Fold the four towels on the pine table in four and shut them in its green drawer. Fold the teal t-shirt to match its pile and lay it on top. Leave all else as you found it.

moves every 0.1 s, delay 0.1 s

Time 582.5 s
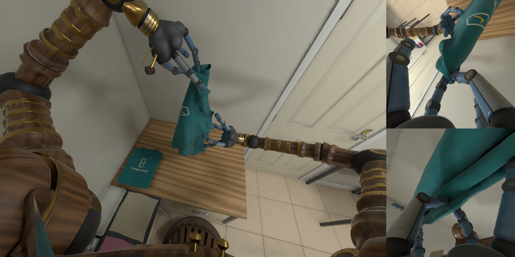C549 R516637361403479508492500400024t500478679i646500657m500522679r360500663e646596292 L498554371563574523426566487000t500510678i616500677m507491680r384500677e366555336 E511549

Rt500504500m500494500
Rt500504500m500494500
Rt500505500m500494499
Rt500505500m500494499
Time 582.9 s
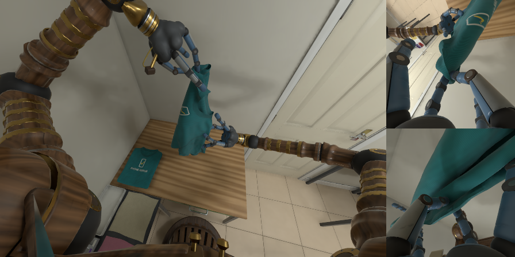C549 R516637361403479508492500400013t500483679i646500657m500515679r360500663e646596292 L498554371563574523426566487000t500510678i616500677m507491680r384500677e366555336 E511549

Rt500505500m500494500
Rt500505500m500495500
Rt500505500m500495500
Rt500505500m500493501
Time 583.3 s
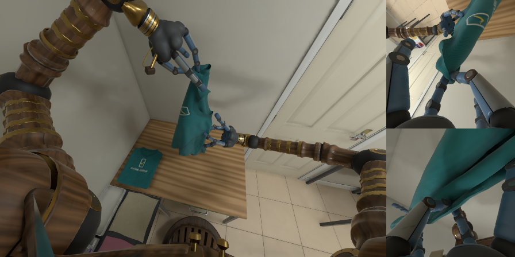C549 R516637361403479508492500400001t500489679i646500657m500510679r360500663e646596292 L498554371563574523426566487000t500510678i616500677m507491680r384500677e366555336 E511549

Rt500506500m500493501
Rt500507499m500492499
Rt500508499m500493497
Rt500510494i498500502m500484492r495500496
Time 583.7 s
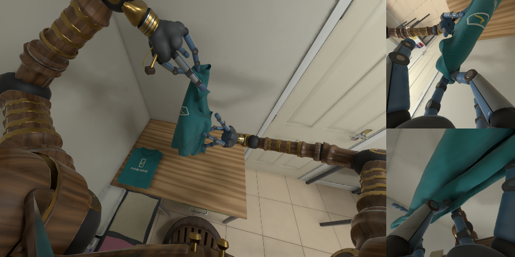C549 R516637361403479508492500400000t500490682i646500657m500509683r360500663e646596292 L498554371563574523426566487000t500510678i616500677m507491680r384500677e366555336 E511549

Rt500517489i493500506m500472485r499500499
Rt500523484i492500506m500462476r503500502
Ri492500506r507500506
Ri492500506r507500505
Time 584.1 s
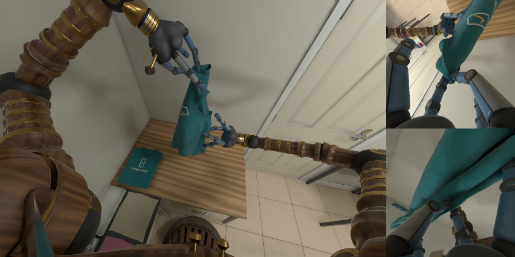C549 R516637361403479508492500400000t500489682i639500663m500507682r363500666e646596292 L498554371563574523426566487000t500510678i616500677m507491680r384500677e366555336 E511549

Ri492500505r504500503
Ri492500505r503500502
Ri492500505r505500503
Ri492500505r503500502
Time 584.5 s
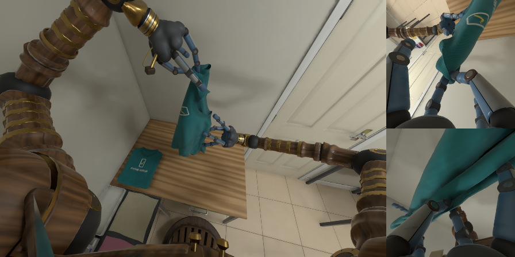C549 R516637361403479508492500400000t500489682i630500669m500507682r369500670e646596292 L498554371563574523426566487000t500510678i616500677m507491680r384500677e366555336 E511549

Ri492500505r503500502
Ri491500504r504500502
Ri491500504r502500501
Rr502500501
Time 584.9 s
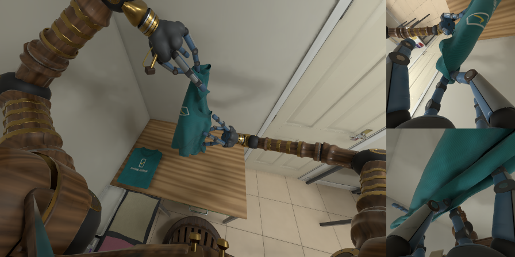C549 R516637361403479508492500400000t500489682i620500675m500507682r374500673e646596292 L498554371563574523426566487000t500510678i616500677m507491680r384500677e366555336 E511549

Rr503500501
hold
Rr503500502
Rr505500502
hold
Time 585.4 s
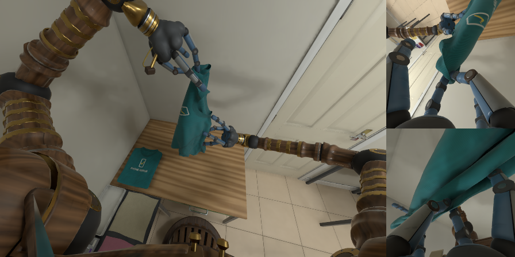C549 R516637361403479508492500400000t500489682i616500677m500507682r378500675e646596292 L498554371563574523426566487000t500510678i616500677m507491680r384500677e366555336 E511549

Rr502500501
Rr503500501
hold
Rr503500501
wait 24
Re496488511
Re493478519
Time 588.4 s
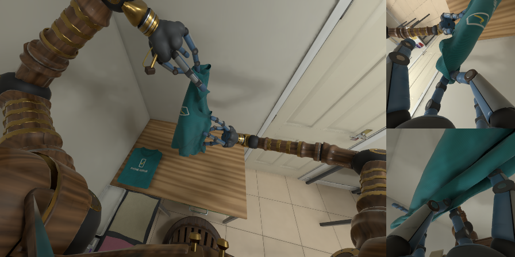C549 R516637361403479508492500400000t500489682i616500677m500507682r384500677e645594293 L498554371563574523426566487000t500510678i616500677m507492680r384500677e366555336 E511549

Re491476521
Re490477520
Re488476521
Re487478520
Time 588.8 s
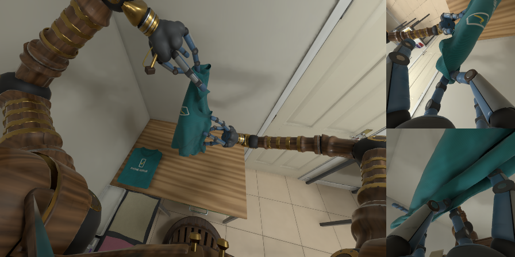C549 R516637361403479508492500400000t500489682i616500677m500507682r384500677e642583301 L498554371563574523426566487000t500510678i616500677m507492680r384500677e367555336 E511549

R501498499500500499500e488480517 L500499498
R503497499500502498500 L500499500500498499500
R507495500501505496500e509492492 L499499502500497499500
R513493502502508494500e519496479 L499498504501495499500e499497498
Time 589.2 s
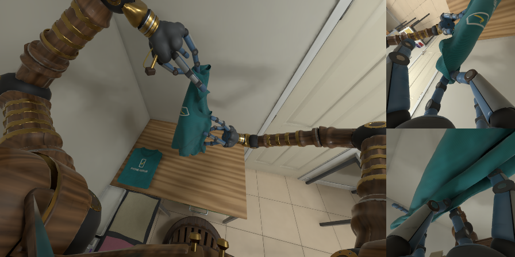C549 R516637361402481510490500401000t500489682i615500677m500507682r384500677e642577302 L498555372563574525427567486000t500510678i616500677m507492680r384500677e366556335 E511549

R517490503503509492500e524495472 L499497506501493499500e498495498
R517490503503510491500 L498497507501493499500e498496498
R517490503502510491500 L497498507501493499500
R516489504502509491500 L496499508501493499500
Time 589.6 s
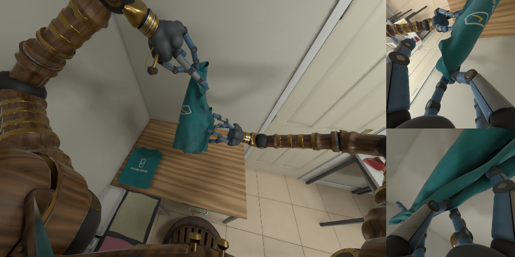C549 R523634364403492523476506403000t500489682i615500677m500507682r384500677e651572291 L497554376561573531430568480000t500510678i616500677m507492680r384500677e364553334 E511549

R516489505502509491500 L496500508500493498500
R516489505502509491500 L496500509500493498500
R517488504503509490500 L496500508501493499500
R517487503503509490500 L496500507501493499500
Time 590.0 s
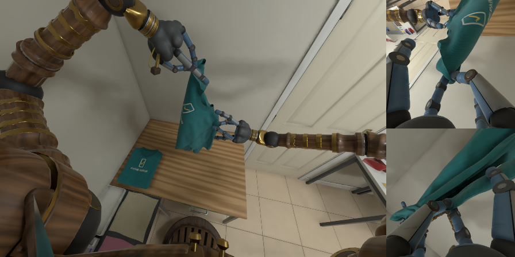C549 R531630367407505537464513408000t500489682i615500677m500507682r384500677e658565280 L495554381559571538434570472000t500510678i616500677m507492680r384500677e364552333 E511549

R517487503503509490500 L496501506501492499500
R516487504503508490500e510488479 L496502507501492499500
R516486504503508490500e507488482 L495502508501493499500e498497498
R516486505503508490500e508492480 L495503508501493498500
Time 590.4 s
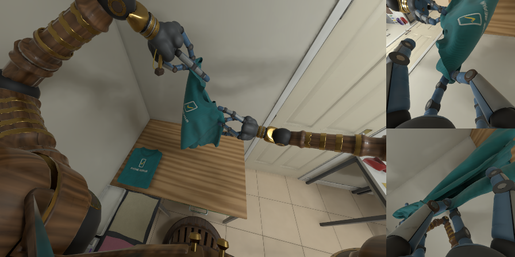C549 R538625370414517549456524414000t500489682i615500677m500507682r384500677e663560270 L493555385556570545438571466000t500510678i616500677m507492680r384500677e362551332 E511549

R515486505503508489500e508498479 L495503507501493498500
R515485505503507489500e507499481 L495504507501493499500
R515484504503506489500 L496504507501493499500
R515484504503506489500 L497504507500493499500
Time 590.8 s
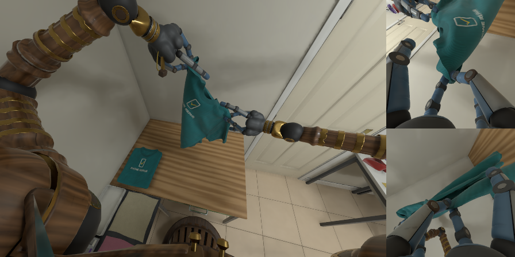C549 R546619373424529559451535420000t500490682i615500677m500507682r384500677e666559260 L491557389552568551444573460000t500510678i616500677m507492680r384500677e362550331 E511549

R515485505503506489500 L496505507500493499500
R514484505503506488500 L496505507501493499500
R514483505503506488500 L497506506501493499500
R513483505503506488500 L497505506501493498500
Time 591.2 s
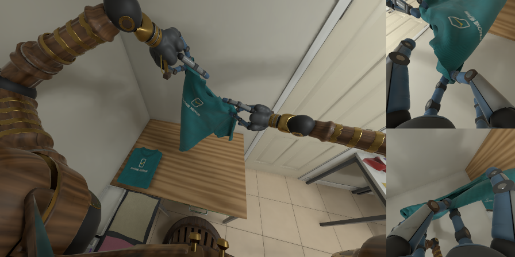C549 R553613376436539566452547426000t500490682i615500677m500507682r384500677e667558255 L490560394547567557450574455000t500510678i616500677m507492680r384500677e362550331 E511549

R513483506503506488500 L497506507501493498500
R512483505503505488500 L497507507501494499500e503498502
R512483506503505488500e499490503 L498506506500494499500
R512482506503505488500e497489506 L498506506500493499500
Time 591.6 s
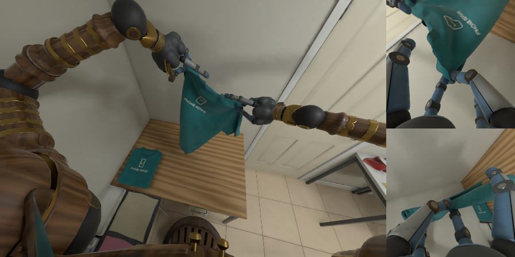C549 R559606379449546572456559432000t500490682i615500677m500507682r384500677e667553254 L489563397543566562456575451000t500510678i616500677m507492680r384500677e363550332 E511549

R511482506502505488500 L499507506501493499500
R510482506502505488500 L500507506501493499500
R510482506502505487500 L500508506501493499500
R510482507502505487500 L500507506501493498500
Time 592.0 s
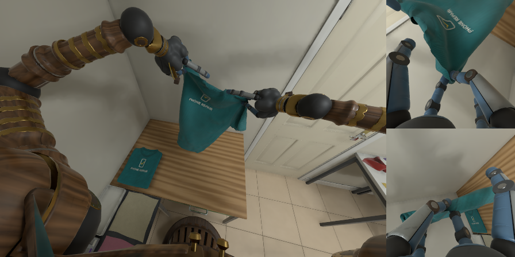C549 R565599383464552577463568437000t500490682i615500677m500507682r384500677e664542257 L489566401537565566462576447000t500510678i616500677m507492680r384500677e365550334 E511549

R509482507501505487500 L501507506501493498500
R509482507501506488500 L501507506500492499500
R509482508501506488500e488480516 L502506506500492499500
R510481508500506487500e490490518 L503507507501492499500
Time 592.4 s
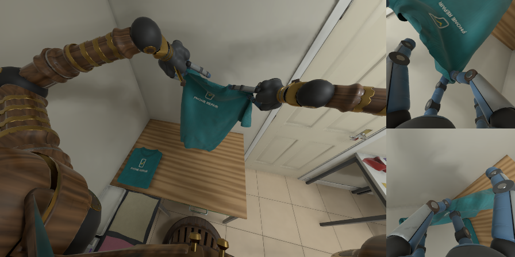C549 R570591386480556580472575440000t500490682i615500677m500507682r384500677e660530262 L489570405531564571471577443000t500510678i616500677m508492680r384500677e369551337 E511549

R509482508499506487500e490492520 L504507507501492499500
R509481508499506488500e489493521 L505507507501492499500
R508481509499506488500e489495523 L504507507501492499500
R508482509498507488500e488495525 L504507507501492498500
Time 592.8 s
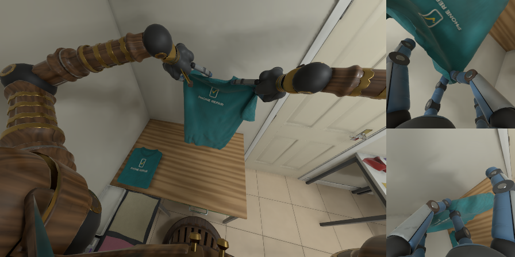C549 R575583391498560580481579441000t500490682i615500677m500507682r384500677e656526269 L491573409523562575479578441000t500510678i616500677m508492680r384500677e374551342 E511549

R507482509498507489500e486496526 L504506507501492498500
R505485507498506491500e488498522 L504504505501493499500
R503489504499504494500e491500517 L503503503500495500500
R502494501500503497500
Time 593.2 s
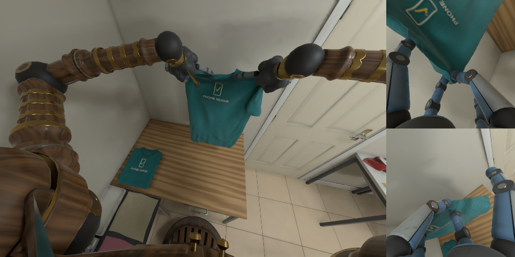C549 R579577394514562578487579440000t500490682i615500677m500507682r384500677e652524276 L493576412517561577487579440000t500510678i616500677m508492680r384500677e380551345 E511549

R501497499500501499500
hold
hold
hold
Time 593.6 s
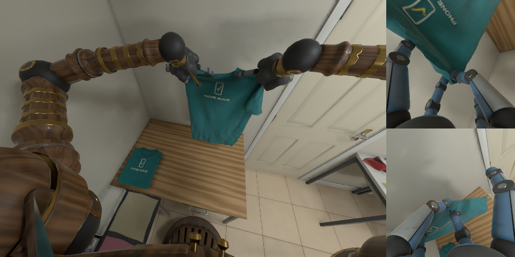C549 R579576395516562577488579440000t500490682i615500677m500507682r384500677e651524277 L493576412516562577488579440000t500510678i616500677m508492680r384500677e380551345 E511549

hold
hold
hold
hold
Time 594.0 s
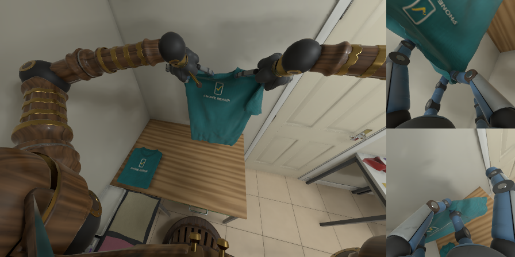C549 R579576395516562577488579440000t500490682i615500677m500507682r384500677e651524277 L493576412516562577488579440000t500510678i616500677m508492680r384500677e380551345 E511549

hold
hold
hold
hold
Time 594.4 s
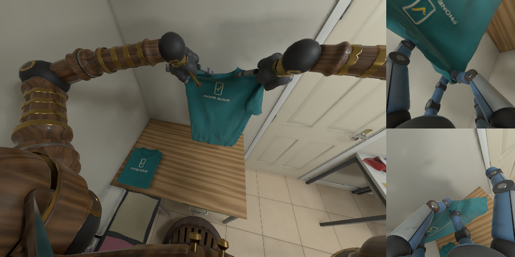C549 R579576395516562577488579440000t500490682i615500677m500507682r384500677e651524277 L493576412516562577488579440000t500510678i616500677m508492680r384500677e380551345 E511549

hold
hold
hold
hold
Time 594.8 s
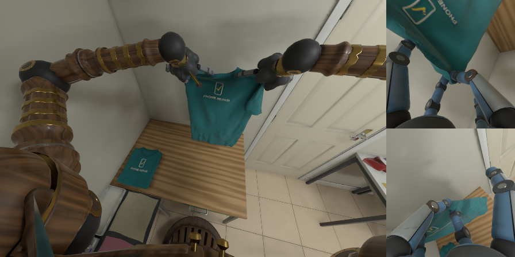C549 R579576395516562577488579440000t500490682i615500677m500507682r384500677e651524277 L493576412516562577488579440000t500510678i616500677m508492680r384500677e380551345 E511549

hold
hold
hold
hold
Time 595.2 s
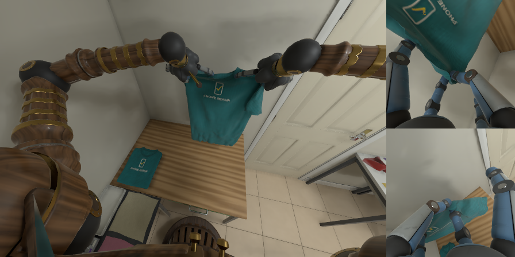C549 R579576395516562577488579440000t500490682i615500677m500507682r384500677e651524277 L493576412516562577488579440000t500510678i616500677m508492680r384500677e380551345 E511549

hold
hold
hold
hold
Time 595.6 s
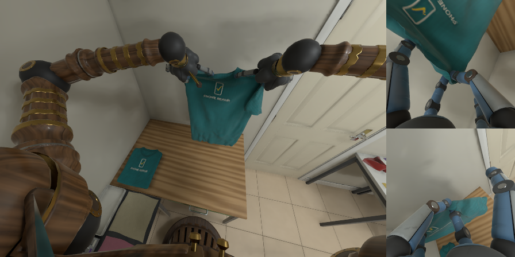C549 R579576395516562577488579440000t500490682i615500677m500507682r384500677e651524277 L493576412516562577488579440000t500510678i616500677m508492680r384500677e380551345 E511549

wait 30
B492500500
B477500500
B462500500
B453500500
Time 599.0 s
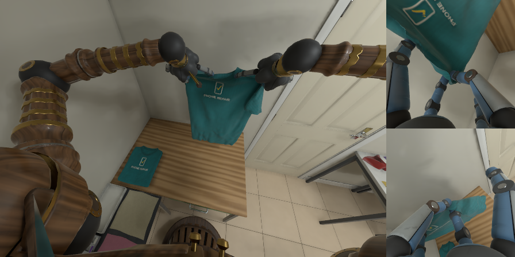C549 R579577393515562577488578439000t500490682i615500677m500507682r384500677e650523272 L493577411516562577488578439000t500510678i616500677m508492680r384500677e379550341 E511549

B451500500
B458500500
B471500500
B488500500
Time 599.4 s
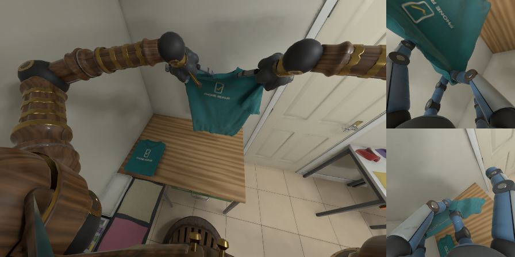C548 R580575396516561578488579441000t500490682i615500677m500507682r384500677e652525282 L493575414516561578488579441000t500510678i616500677m508492680r384500677e381551351 E511549

hold
hold
hold
hold
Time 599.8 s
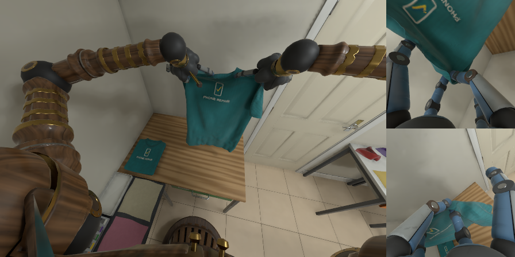C549 R579578396515562577487578439000t500490682i615500677m500507682r384500677e650524275 L493578413515562577487578439000t500510678i616500677m508492680r384500677e380551343 E511549

hold
hold
hold
hold
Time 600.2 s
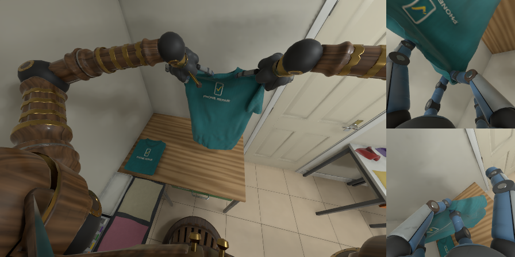C549 R579575395516561578488579440000t500490682i615500677m500507682r384500677e651524278 L493575412516561578488579440000t500510678i616500677m508492680r384500677e380551347 E511549

hold
R500501502 L500501502 B500500500
hold
hold
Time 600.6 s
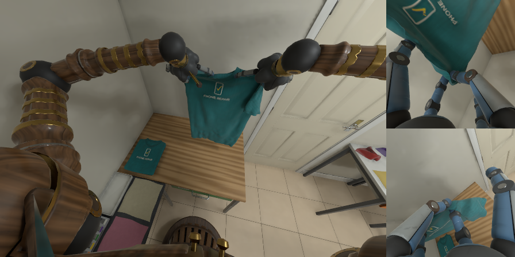C549 R579577395515562577488579439000t500490682i615500677m500507682r384500677e651524276 L493577412516562577488579439000t500510678i616500677m508492680r384500677e380551344 E511549

hold
hold
R501501506e501517511 L501501506
R502504514501500500500e503529516 L502504514501500500500
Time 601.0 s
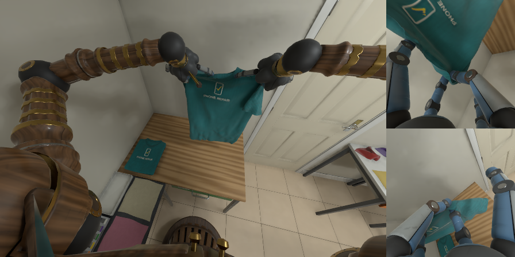C549 R580576396516561577488579440000t500490682i615500677m500507682r384500677e652527279 L493576413516561577488579440000t500510678i616500677m508492680r384500677e381551347 E511549

R504507521502500500500e500526517 L504506522502500500500
R505507525503500500500 L504507526503500500500
R504506525503500499500 L504506525
R503505523503501499500 L503505524503500499500e509509506
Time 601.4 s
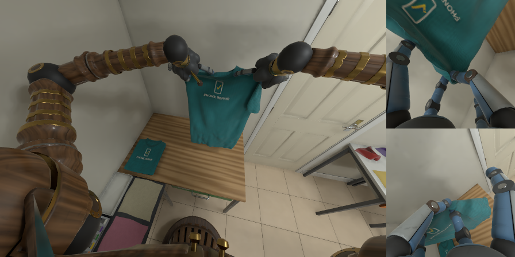C549 R581580406516559579488580442000t500490682i615500677m500507682r384500677e651535283 L495579424515560579487580442000t500510678i616500677m508492680r384500677e383554347 E511549

R503505523503500500500 L503505524503500499500e507507505
R504506524503500500500 L503506525503501500500e509509506
R504506525503500499500 L504506526503501500500e509510506
R504506526504500499500 L505507527504500499500e511512507
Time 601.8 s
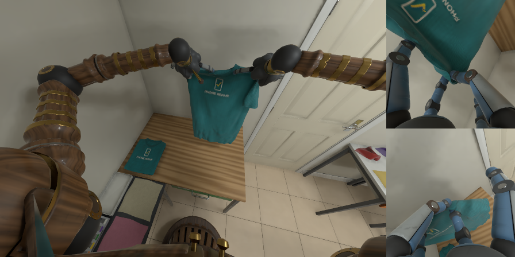C549 R583582418516557581488582445000t500490682i615500677m500507682r384500677e649539290 L497582436516557581488582445000t500510678i616500677m508492680r384500677e386557350 E511549

R504507526 L504506527e512510507
R505506525503500500500 L504506526503500500500e513509507
R504506525504500500500 L504506525504501500500e511511506
R504505525 L504506525e511511506
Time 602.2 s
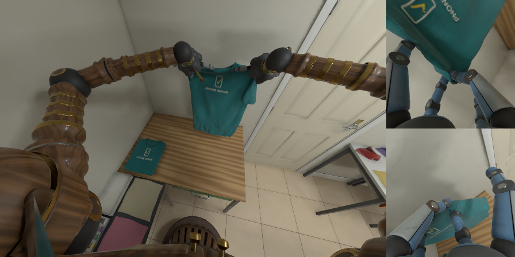C549 R585586430516553583488585448000t500490682i615500677m500507682r384500677e646544295 L499586449516553583488585448000t500510678i616500677m508492680r384500677e391560352 E511549

R504505524503501499500 L504505525503500499500e514508507
R504506525504501499500 L504506525503500499500e515509507
R504507525504500500500 L504507526503500500500e515512507
R504505526503500500500 L505505527504500500500e516508507
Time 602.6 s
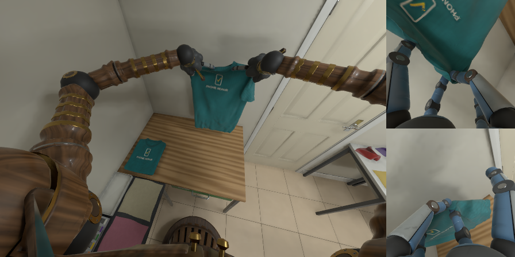C549 R587589442517550585488587451000t500490681i615500677m500507682r384500677e642549301 L502589461517550585488586451000t500510678i616500677m508492680r384500677e396564354 E511549

R505506525503500500500e491508511 L504506526504500499500e516509507
R504506525503500499500e487513516 L504506525503501499500e517509507
R504505525503500499500e486516517 L504506525503501500500e518509507
R504505525504500500500e485515517 L504505526503500500500e521509507
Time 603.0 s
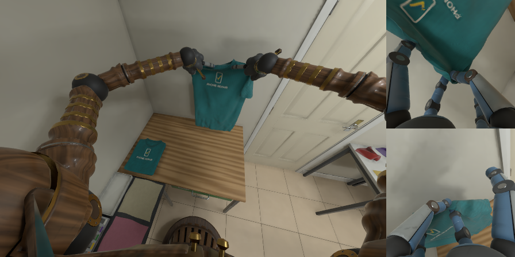C549 R589592454518547586489588454000t500490681i615500677m500507682r384500677e637553307 L504592473518547587488588455000t500510678i616500677m508492680r384500677e402567356 E511549

R504505525504500500500 L504506526503500499500e522510507
R504506525503500499500 L504506526503500499500e523510507
R504506525503500499500 L504506526503500500500e522508505
R504506524503501500500 L504505525503500500500e523507505
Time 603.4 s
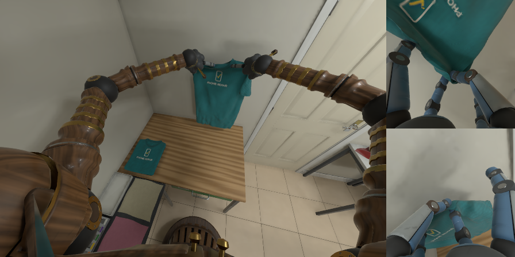C549 R592596466518544588490590457000t500490681i615500677m500507682r384500677e631558313 L506596486518544588489590458000t500510678i616500677m508492680r384500677e410570359 E511549

R503503519503501500500 L503502520503500499500e521504505
R502502512503500500500 L502502513e518505504
R502498505 L500499505502500500500
R500498499
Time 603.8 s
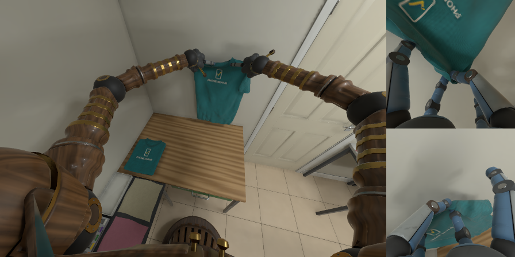C549 R593597473518541589489591460000t500490681i615500677m500507682r384500677e628560315 L507597493518541589489591460000t500510678i616500677m508492680r384500677e415571359 E511549

hold
hold
hold
hold
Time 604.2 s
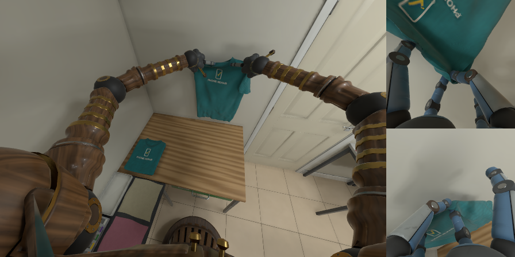C549 R593597473518541589489591461000t500490681i615500677m500507682r384500677e628560316 L507597493518541589489591460000t500510678i616500677m508492680r384500677e415571360 E511549

hold
hold
L500498498
hold
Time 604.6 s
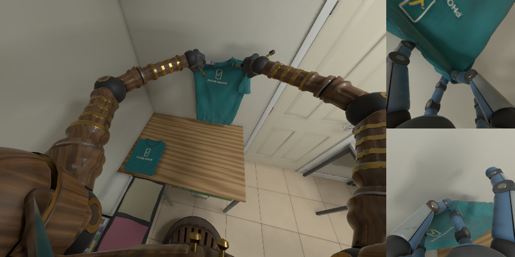C549 R593597473518541589489591461000t500490681i615500677m500507682r384500677e628560316 L507597493518541589489591460000t500510678i616500677m508492680r384500677e415571360 E511549

hold
hold
hold
hold
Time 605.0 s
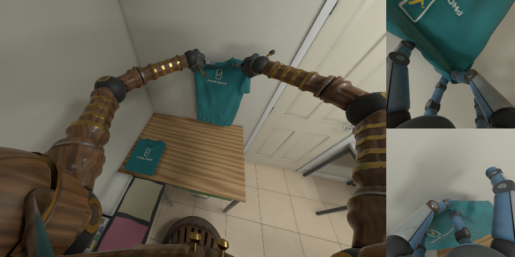C549 R593597473518541589489591461000t500490681i615500677m500507682r384500677e628560316 L507597493518541589489591460000t500510678i616500677m508492680r384500677e415571360 E511549

hold
L500498497
R500498498
Re494504505 L499498498e507502502
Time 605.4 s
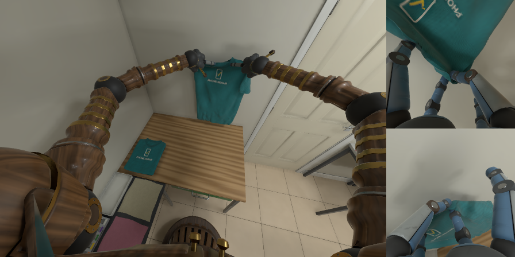C549 R593597473518541589489591461000t500490681i615500677m500507682r384500677e628560316 L507597493518541589489591460000t500510678i616500677m508492680r384500677e415571360 E511549

Le506504501
R499498498
Re494506505 Le507504502
hold
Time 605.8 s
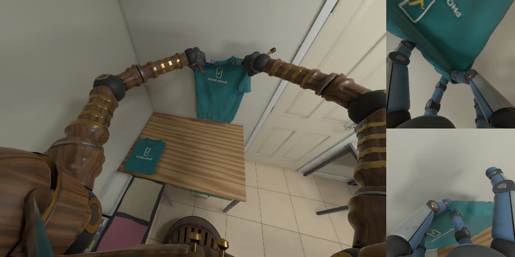C549 R593593473518541590489591461000t500490681i615500677m500507682r384500677e627558316 L507593493518541589489591460000t500510678i616500677m508492680r384500677e415568360 E511549

Re494509505 Le507508502
Re494509505 Le507509502
R500499498e493510504 L500499498e508510502
Re493509505 Le507507502
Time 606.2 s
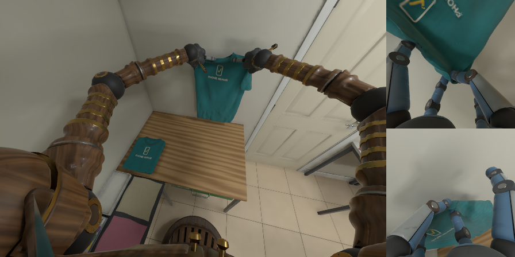C549 R593587473518541589489591461000t500490681i615500677m500507682r384500677e627555315 L507587493518541589489591460000t500510678i616500677m508492680r384500677e415565360 E511549

Re493511504 L499498498e508509502
Re493511504 Le508510501
Re493511504 Le508511501
Re493511504 Le508510501
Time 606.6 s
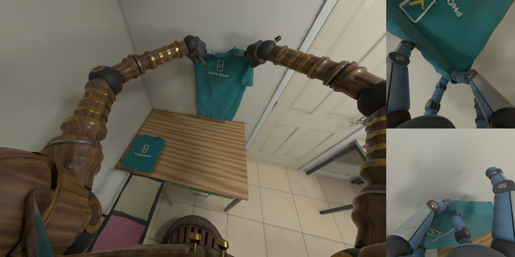C549 R593579473518541589489591460000t500490681i615500677m500507682r384500677e627549315 L507578493518541589489591460000t500510678i616500677m508492680r384500677e416560360 E511549

Re492512505 Le509511501
Re492513505 Le509512501
Re492513504 Le509512501
Re492513504 Le509512501
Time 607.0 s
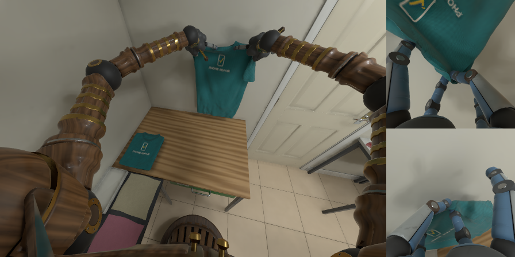C549 R593569473518541589489591461000t500490681i615500677m500507682r384500677e626544315 L507569493518541589489591460000t500510678i616500677m508492680r384500677e417555360 E511549

Re492514505 Le510512501
Re492514505 Le510511501
Re491513505 Le510512501
Re491514505 Le510513501
